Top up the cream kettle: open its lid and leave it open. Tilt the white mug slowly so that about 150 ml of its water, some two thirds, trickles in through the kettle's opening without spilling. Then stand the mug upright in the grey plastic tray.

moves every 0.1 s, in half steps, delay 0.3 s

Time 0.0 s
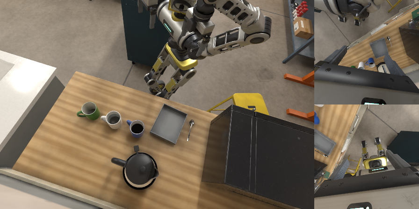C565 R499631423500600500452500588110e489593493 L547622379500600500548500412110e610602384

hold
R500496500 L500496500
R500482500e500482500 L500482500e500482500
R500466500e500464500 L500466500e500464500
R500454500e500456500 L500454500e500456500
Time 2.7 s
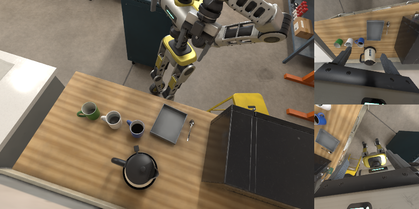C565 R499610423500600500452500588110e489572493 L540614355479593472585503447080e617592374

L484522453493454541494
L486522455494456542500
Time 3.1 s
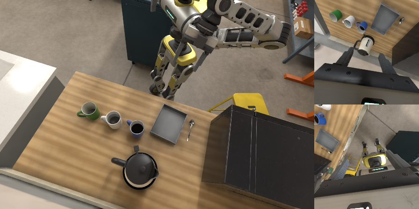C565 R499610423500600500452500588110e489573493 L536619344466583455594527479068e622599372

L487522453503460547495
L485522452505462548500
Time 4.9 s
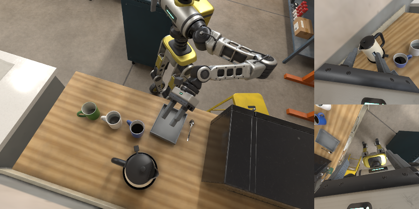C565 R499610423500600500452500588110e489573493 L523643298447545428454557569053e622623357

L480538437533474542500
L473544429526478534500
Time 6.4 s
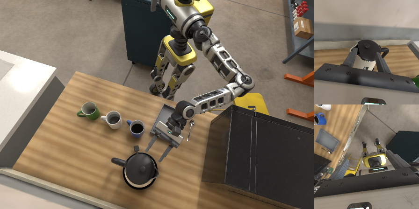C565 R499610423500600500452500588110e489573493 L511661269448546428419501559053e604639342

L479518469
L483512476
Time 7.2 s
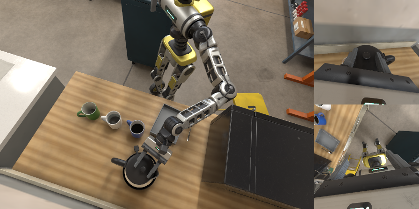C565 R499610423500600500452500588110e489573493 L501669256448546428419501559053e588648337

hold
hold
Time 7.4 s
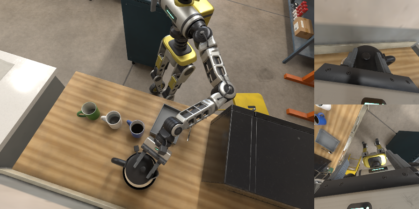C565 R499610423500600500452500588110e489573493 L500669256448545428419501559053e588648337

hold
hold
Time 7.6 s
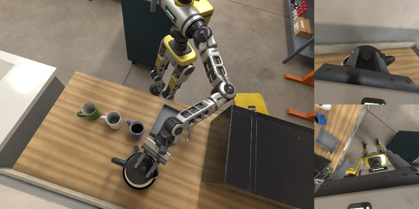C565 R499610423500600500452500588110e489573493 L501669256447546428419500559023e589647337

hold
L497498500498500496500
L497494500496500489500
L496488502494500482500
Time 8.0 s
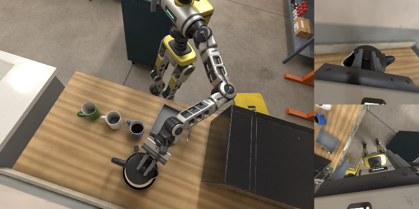C565 R499610423500600500452500588110e489573493 L501669256447546428419500559023e589647337

L493484502492500475500
L490482502492500472500
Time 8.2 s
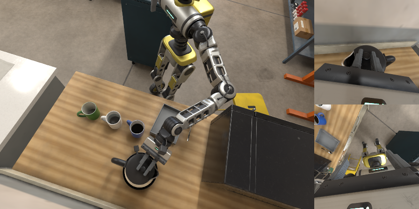C565 R499609423500600500452500588110e489573493 L501669256448546428419502559023e588647337

L490482502490500471500
L489482504490500471500
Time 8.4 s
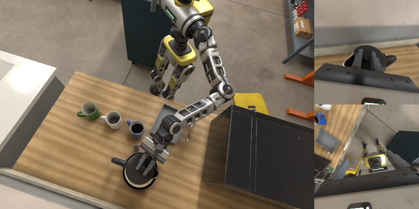C565 R499610423500600500452500588110e489573493 L500667256453549427420511559023e587648336

L489484504492500472500
L486484504492500472500
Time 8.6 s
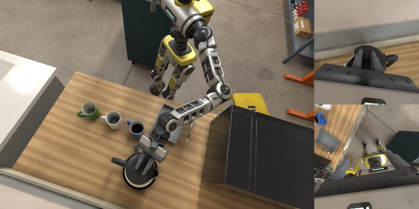C565 R499610423500600500452500588110e489573493 L499665256460552424422525558023e582648335

L486484504490500471500
L485486506490500471500
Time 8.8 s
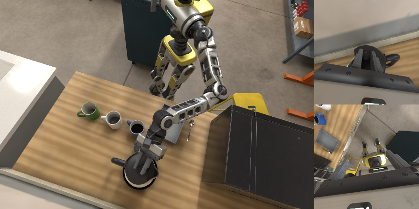C565 R499610423500600500452500588110e489573493 L498663256464553423425533557023e580647335

L485488506492500472500
L483488504492500472500
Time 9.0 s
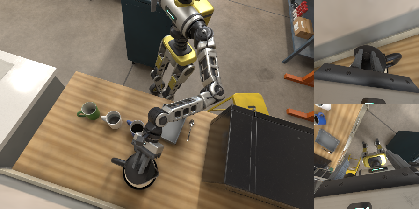C565 R499610423500600500452500588110e489573493 L496661257472554420430546555023e573647335

L482490506491500470500
L482490506491500470500
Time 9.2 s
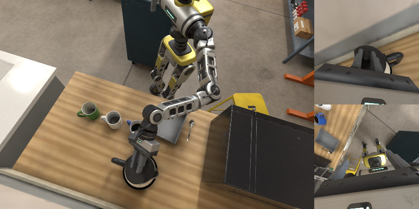C565 R499610423500600500452500588110e489573493 L495660257477554419434553554023e571647335

L482492506492500472500
L482494506492500472500
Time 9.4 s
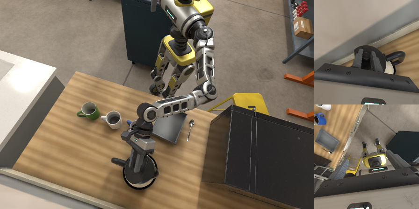C565 R499610423500600500452500588110e489573493 L493659258485553417443564551023e564646335

L479494506493502471500e464478506
L479496506493502471500e464474506
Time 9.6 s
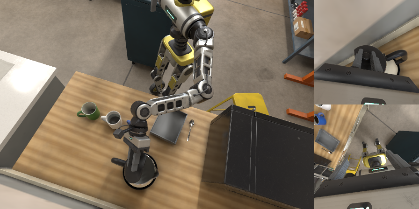C565 R499610423500600500452500588110e489573493 L491658258490552415449570549023e562645335

L479496506492500472500e464480509
L479498506490500471500e460484511
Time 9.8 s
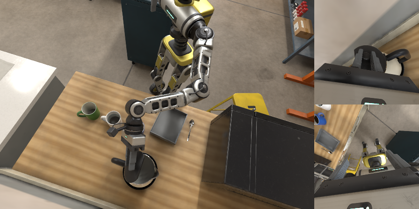C565 R499609423500600500452500588110e489572493 L489657259497550413460579547023e555643336

Re499496502 L479500506490500471500e460482514
L482500506492500472500e462482515
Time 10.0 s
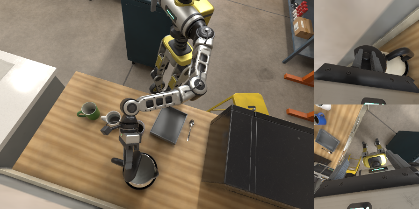C565 R499610423500600500452500588110e489572493 L487656260502547412469584544023e551641337

L483502504493500474500e466484516
L486502504495500481500
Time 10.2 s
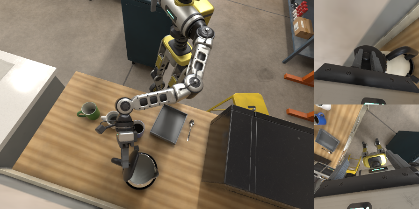C565 R499609423500600500452500588110e489572493 L484656261507543410479589540023e547639339

L492502504497500487531
hold
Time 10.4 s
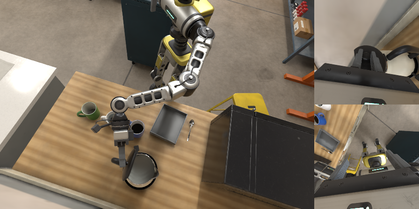C565 R499610423500600500452500588110e489572493 L483656261510540409486591538023e544638339

hold
hold
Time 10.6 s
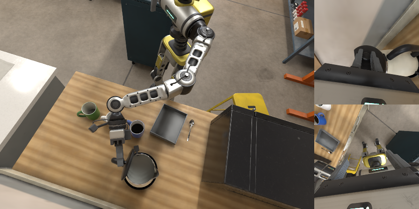C565 R499609423500600500452500588110e489572493 L482656261513537408492593536023e541637341

hold
L498500499
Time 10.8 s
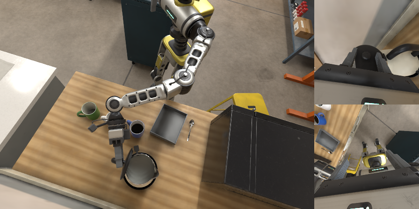C565 R499610423500600500452500588110e489572493 L481656262514537408494593536054e540637341

hold
hold
hold
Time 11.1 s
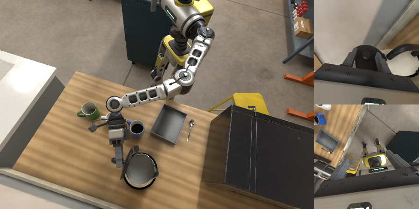C565 R499610423500600500452500588110e489572493 L481656261514537408494593536054e540637341

L499496507
L498492519e507486498
L496486530e510476498
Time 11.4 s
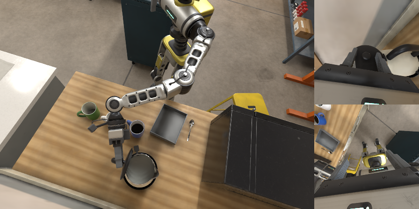C565 R499610423500600500452500588110e489572493 L481656261514537408494593536054e540637341

L496484543500500500503e508476496
L493488562503502500500e512480495
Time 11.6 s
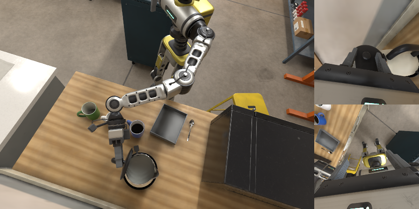C565 R499610423500600500452500588110e489572493 L481656263514537408494593536054e540635341

L491496578507504504515
L491514580522510511500
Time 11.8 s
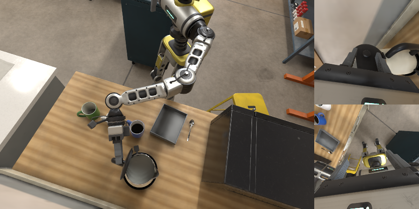C565 R499610423500600500452500588110e489572493 L481655265513537408494593536054e541634341

L491532580537518518513
L493542572545522521500
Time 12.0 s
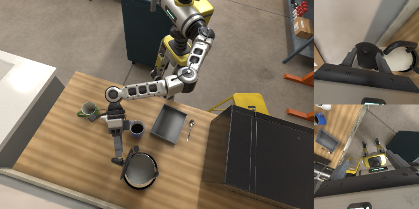C565 R499609423500600500452500588110e489572493 L480653274512538408494592538070e544631340

L493548565548524521514
L493552559548524521500
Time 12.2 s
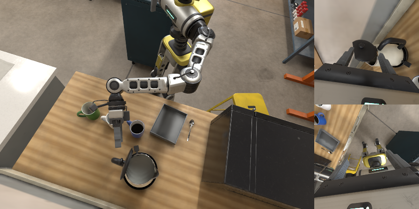C565 R499610423500600500452500588110e489572493 L479654281508544411492590544073e546631339

L493554559548524521510
L494554557549524522500
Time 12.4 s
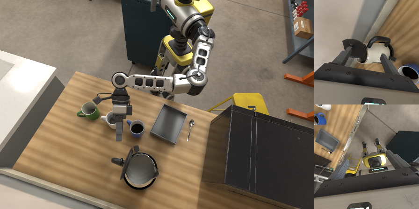C565 R499610423500600500452500588110e489572493 L478660291494562422489578562098e555632337

L494552557548524524500
L493552556546526522500
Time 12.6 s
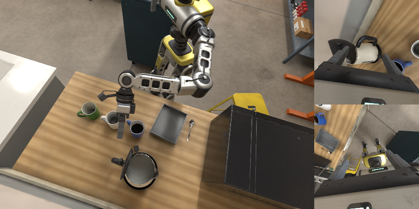C565 R499610423500600500452500588110e489572493 L477664296485571431490568573099e557633336

L491554555548526521500
L491556552549524522500
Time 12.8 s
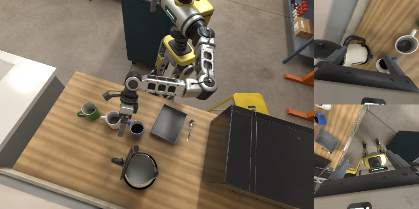C565 R499610423500600500452500588110e489572493 L477670302473580447492553584109e563636335

L489558548546524522500
L484564539536518519500
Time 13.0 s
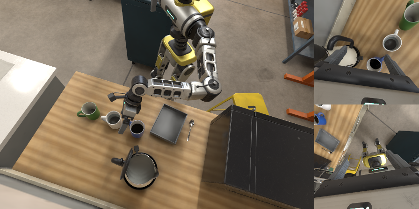C565 R499609423500600500452500588110e489572493 L476678310459586469498533594109e570640334

L480568528525512513500
L482556516513508506500
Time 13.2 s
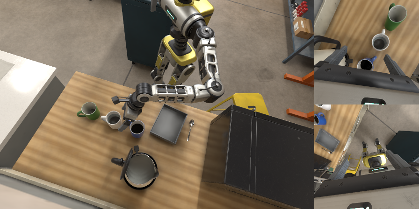C565 R499610423500600500452500588110e489572493 L475682315452587485503519598109e572641334

L486538507e489508501
L493518502e494500501
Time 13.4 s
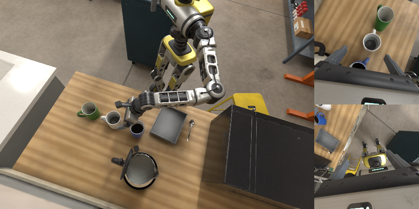C565 R499609423500600500452500588110e489572493 L473691320444583503510503599109e573646335

Le500496500
hold
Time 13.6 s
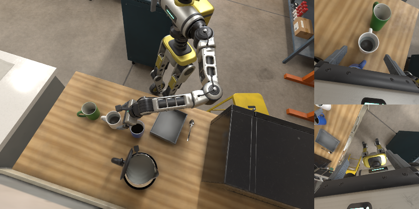C565 R499610423500600500452500588110e489572493 L471697321443582508513500599109e572647335

hold
L495510503
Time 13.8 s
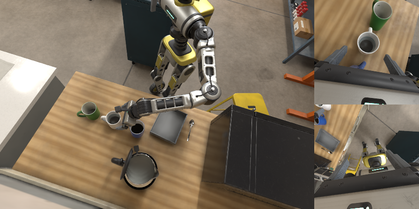C565 R499609423500600500452500588110e489572493 L470698321443582508513500599109e571647335

L485524506
L475538508
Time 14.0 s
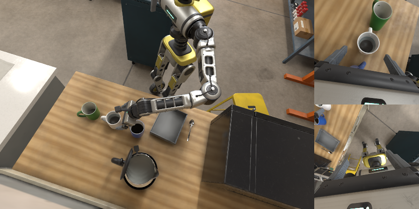C565 R499610423500600500452500588110e489573493 L470698321443582507513500599109e571647335

L468548507500502500500
L468550507
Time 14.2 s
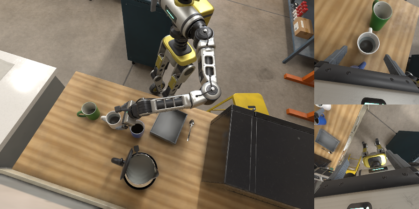C565 R499609423500600500452500588110e489573493 L469700322443582508513500599109e570648335

L471542504
L476534504
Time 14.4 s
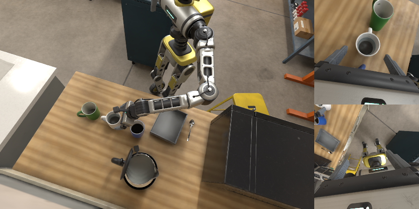C565 R499609423500600500452500588110e489573493 L467703322443582508513500599109e568649335

L482526503
L487520503
